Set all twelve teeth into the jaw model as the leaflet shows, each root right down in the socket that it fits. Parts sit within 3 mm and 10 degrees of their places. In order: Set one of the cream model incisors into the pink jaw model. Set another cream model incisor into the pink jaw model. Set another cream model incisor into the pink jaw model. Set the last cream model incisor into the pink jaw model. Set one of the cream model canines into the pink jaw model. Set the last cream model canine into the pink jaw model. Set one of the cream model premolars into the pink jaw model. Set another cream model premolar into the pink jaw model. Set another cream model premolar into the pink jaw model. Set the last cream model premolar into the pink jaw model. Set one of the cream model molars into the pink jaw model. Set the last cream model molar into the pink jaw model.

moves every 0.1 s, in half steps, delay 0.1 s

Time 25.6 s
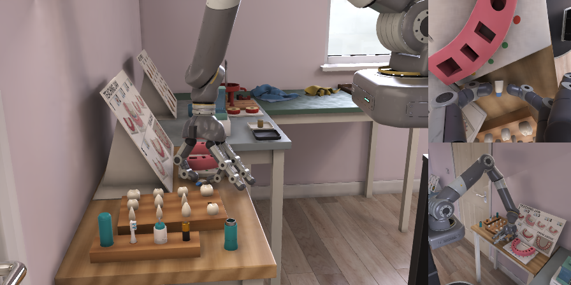C516 R488604523496599485589497455026t500475658i530624657m500524660r470622660e524452493

Rt500506500
Rm500495500
Rt500504500m500495500
Rm500495500
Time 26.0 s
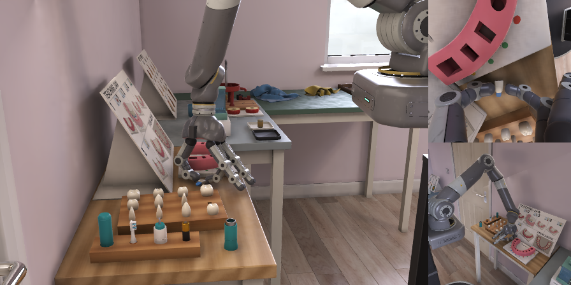C516 R488604523496599485589497455016t500480658i530624658m500519660r470621660e524452493

Rt500503500m500495500
Rt500503500m500495500
Rt500501500m500495500
Rt500500499m500498499r500503497
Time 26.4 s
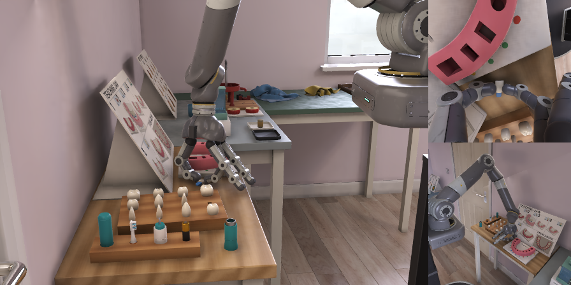C516 R488604523496599485589497455010t500482658i530624658m500515660r470621660e524452493

Rt500502498i500496503m500496497r500499501
Ri500492506r500496504
Rt500504498i500491507m500495497r500494505
Ri500495504m500495498r500494505
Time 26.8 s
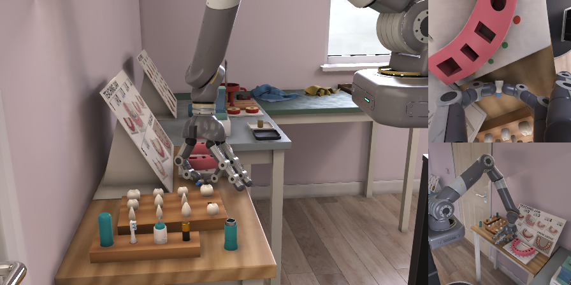C516 R488604523496599485589497455009t500481658i530615665m500514660r470618663e524452493

R500498500r500494504
R498494500i500498501
R500490500r500497502
R500486500i500499501r500495503
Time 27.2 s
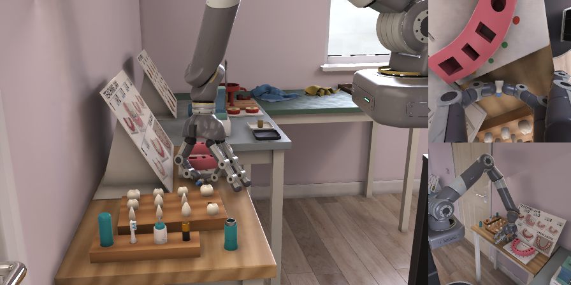C516 R488603523496599485589496455009t500482658i530611668m500514660r470611668e524452493

R500482500
R500482500
R500482500i500502498r500496502
R500480500
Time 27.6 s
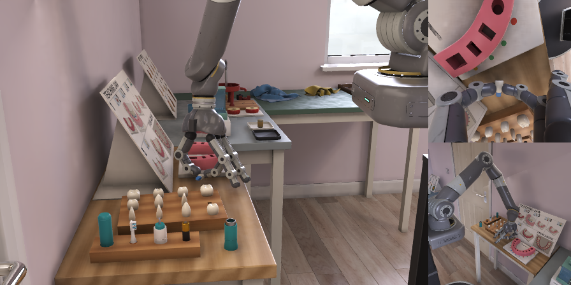C516 R488600523496599485589497455009t500482658i530610669m500514660r470606671e526449492

R500480500r500496502
R502482500r500496502
hold
hold
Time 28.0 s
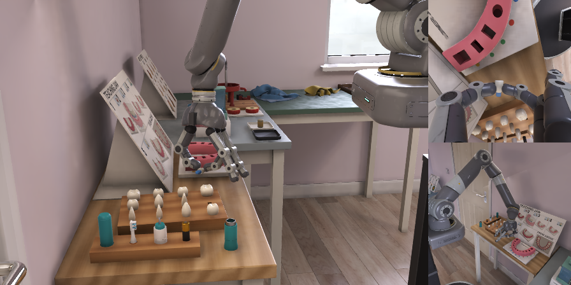C516 R488596523496599485589497455009t500482658i530605672m500514660r470602673e528446491

hold
hold
R502486504
R507470507
R516450516
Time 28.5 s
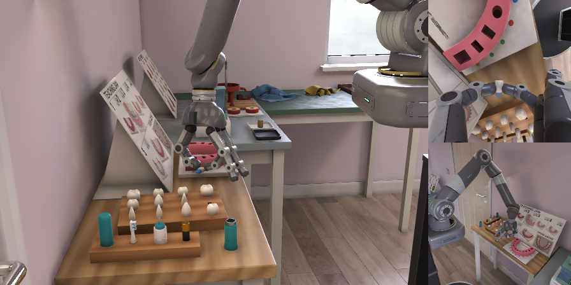C516 R488595523496599485589497455009t500482658i530605672m500514660r470601673e529446491

R523432523
R537422538
R546426547
R548442551
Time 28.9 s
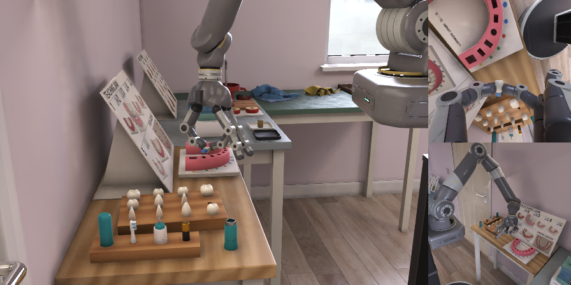C516 R494581528495599485589497455009t500482658i530605672m500514660r470601673e538436491

R546460549
R535480536
R521492524500504498500
R511498511499522494500
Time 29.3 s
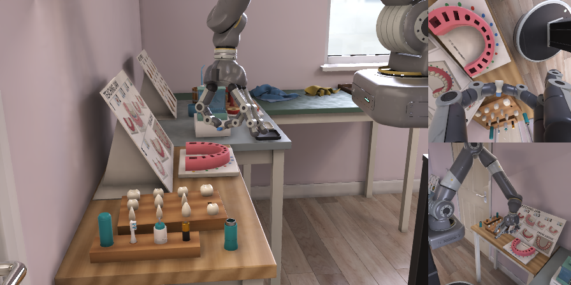C516 R503571538495599485589497455009t500482658i530605672m500514660r470601673e545429495

R504500503497546492500
R500500500497570488500
R500500500496588484500
R498500500496596484500
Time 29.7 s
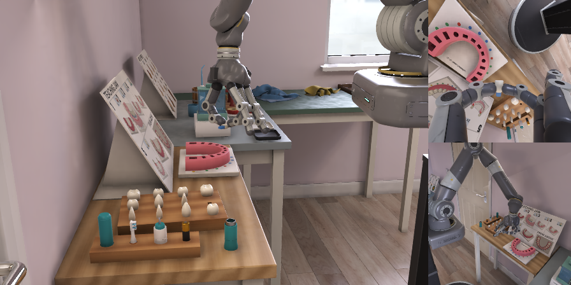C516 R505571540496599484569492428009t500482658i530605672m500514660r470601673e544430494

R498500500496598484500
R500500500496598484500
R500500500496598484500
R502502500496598484500
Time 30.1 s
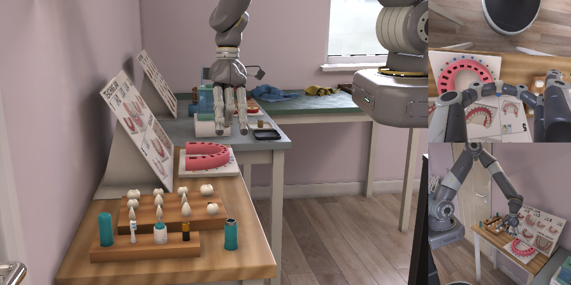C516 R504571540496599484501484401009t500482658i530605672m500514660r470601673e542433489

R502502500496598484500
R500500500496598484500e485518474
R500498500496598484500
R498500500496598484500
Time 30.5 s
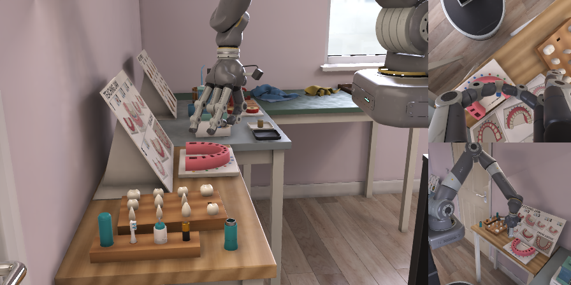C516 R505571540496599485431486429009t500482658i530605672m500514660r470601673e539436485

R500500500494596485500
R500500500494594485500
R500500500496594484500
R500500500496594486500
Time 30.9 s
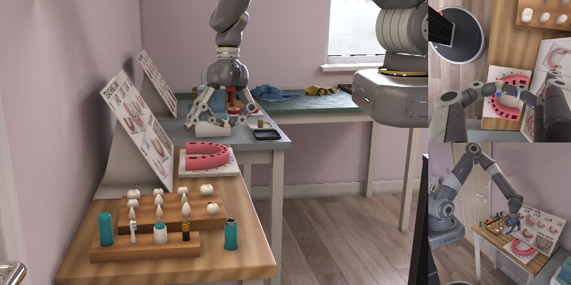C516 R505571540496599484400495495009t500482658i530605672m500514660r470601673e537439481

R500500500496592486500
R500500500496592486500
R500500500497578488500t500503499m500494497
R500500500497556492500e484528470
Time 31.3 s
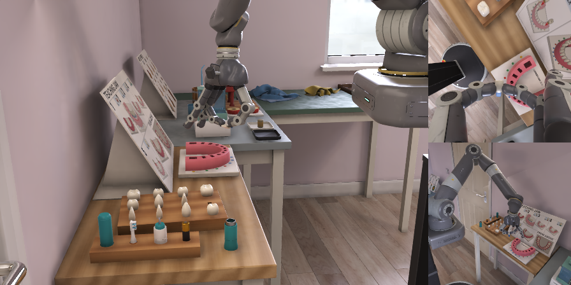C516 R504571540496599485421506561009t500482658i530605672m500514660r470601673e536440479

R500498504496532498500e480532472
R499500506495512505500
R502502516492504513500
R503502524487502522500
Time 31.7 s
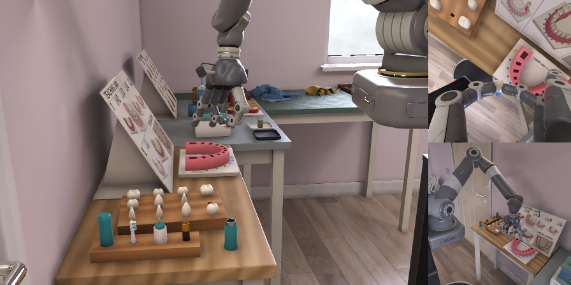C516 R504571540493598483442510581009t500481658i530605672m500514660r470601673e533445476

R501502528483502528500
R502504530482504532500
R502504532482504534500
R502504534482504534500
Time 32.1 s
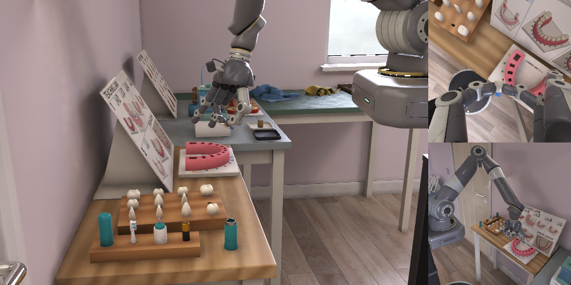C516 R504572545474593473442508581009t500481658i530605672m500514660r470601673e533441492

R502506532480506535500e494514601
R502508532480506535500
R502510532480504535500
R502510532480504535500
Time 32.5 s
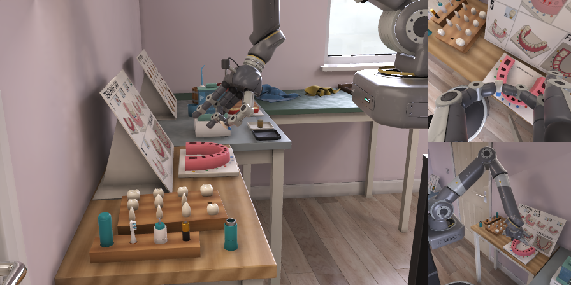C516 R504573552451578462444504582009t500481658i530605672m500514660r470601673e532444514

R502510532480504535500
R502512530480504535500
R502514530480506535500
R500514530480506535500
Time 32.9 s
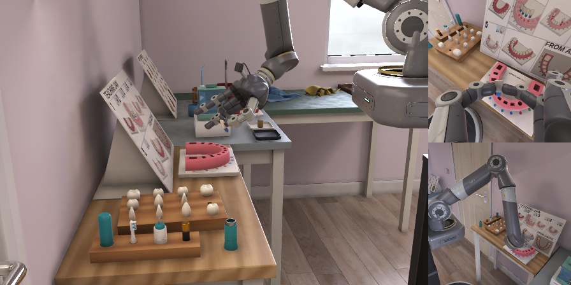C516 R503575559432557454445502584009t500481658i530605672m500514660r470601673e535452539

R500516530480504535500
R499516528480504535500e540572596
R499516526482504530500
R499514522485504526500
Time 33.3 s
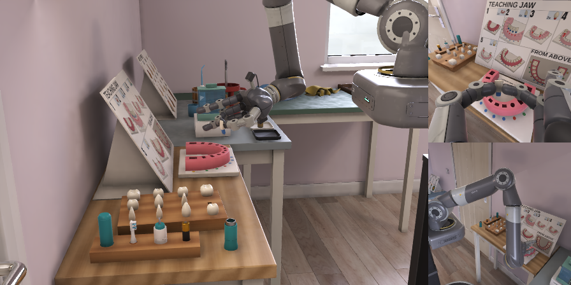C516 R503577566419531450448501585009t500481658i530605672m500514660r470601673e543466561

R500510516490504519500
R501506510494502513500
R498502502497502506500
R500502500498502502500
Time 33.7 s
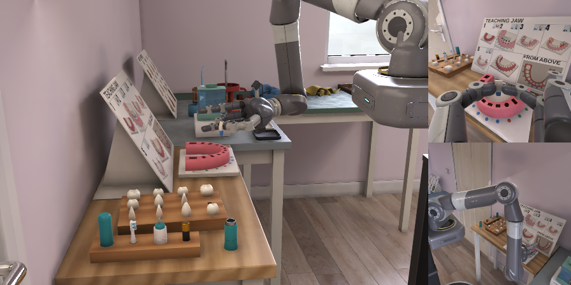C516 R503579569415515450449500586009t500481658i530605672m500514660r470601673e550476572

hold
hold
R500500500503496494500
R502502502505490489500
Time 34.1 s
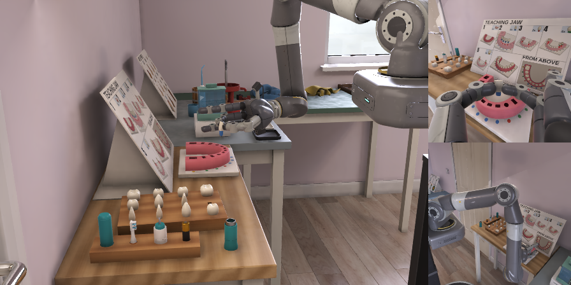C516 R503579570414513450450500587009t500481658i530605672m500514660r470601673e551477573

R500510500505492493500
R500524500
R500528500
R500524500
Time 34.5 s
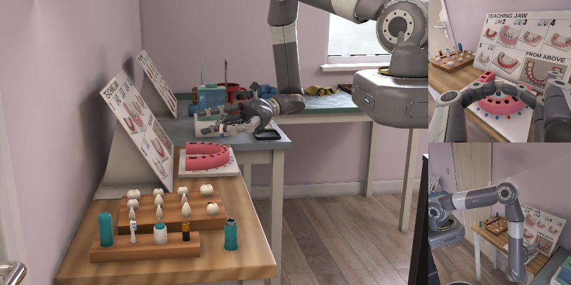C516 R503582570417519447446500584009t500481658i530605672m500514660r470601673e548477571

R500520500
R500518500
R500514500
R502510500
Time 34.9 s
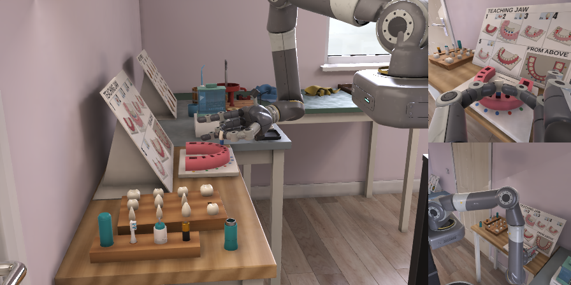C516 R503587570417519447446500584009t500481658i530605672m500514660r470601673e548482572

R500508500
R500508500e494510499
R500508500
R500508500
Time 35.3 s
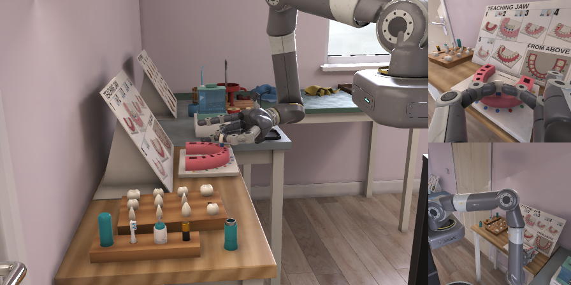C516 R503589570417519447446500584009t500481658i530605672m500514660r470601673e547484573

R500508500
R500506500
R500504500
hold
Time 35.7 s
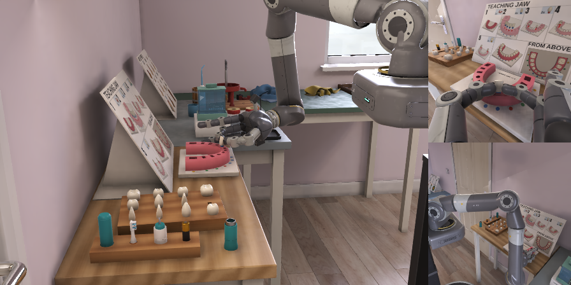C516 R503591570417519447446500584009t500481658i530605672m500514660r470601673e547485573

hold
hold
Rt500502499i500503498m500497499
Rt500500499i500501500m500499500
Rt500498500m500502500
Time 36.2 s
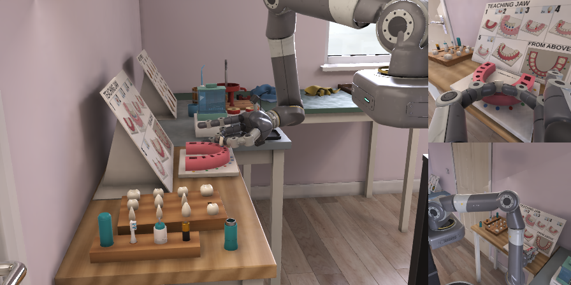C516 R503591570417519447446500584009t500481658i530604673m500514660r470601673e547486573

Rt500497500m500503500
Rt500495500i500502499m500506500r500502499
Rt500494500i500510493m500508500r500512493
Rt500496500i500512492m500506500r500516490
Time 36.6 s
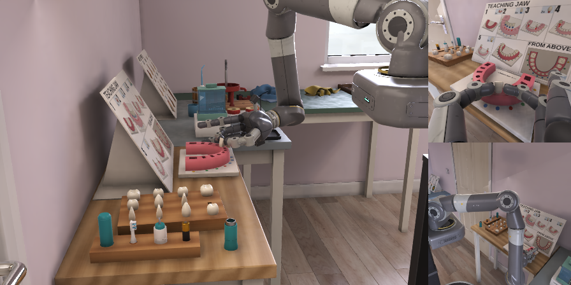C516 R503591570417519447446500584017t500478658i530606671m500518660r470602673e547486573

Rr500516489
Ri500508493r500513490
Ri500508493
Ri500509492r500505496
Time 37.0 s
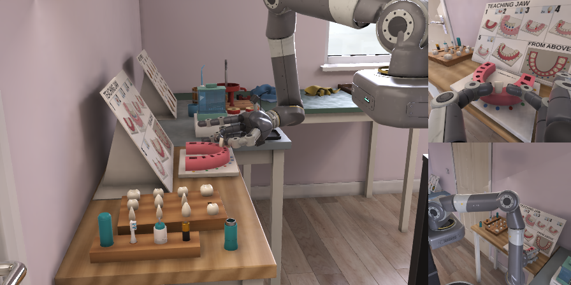C516 R503591570417519447446500584024t500475658i530616664m500523660r470621660e547486573

Ri500509492r500503498
R500498500i500503497
R500494498i500503497
R500486498
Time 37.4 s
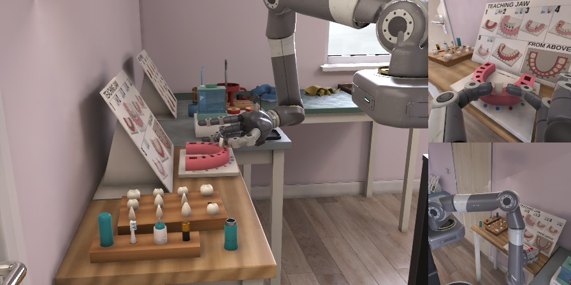C516 R503591570417519447446500584025t500475658i530619662m500523660r470624658e547485573

R500478500i500503497r500502498
R500470500500500498500i500506495r500502498
R500464500503500496500
R500462498507502491500i500507493
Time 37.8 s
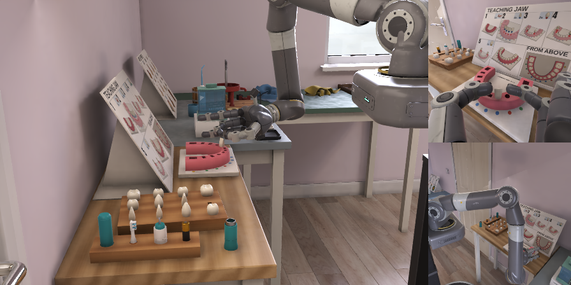C516 R503585570417520447446500584025t500475658i530620661m500523660r470623659e548481572

R500462498512502484500i500503497r500503497e476436451
R500466498515502478500i500502498e466432434
R498472496519504474500e462432420
R496480497521504471500i500505496
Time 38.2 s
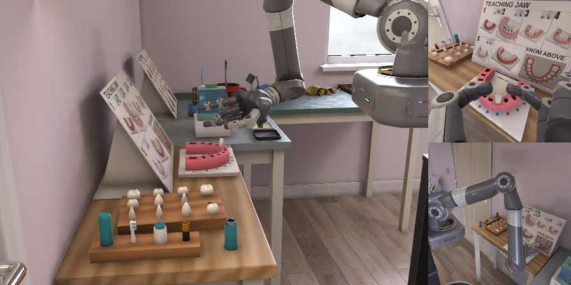C516 R503578570420536452448499585025t500475658i530622660m500523660r470623659e543467562

R496488497520504469500
R498494498518506470500i500502498
R498496498518504470500
R498494498519504472500
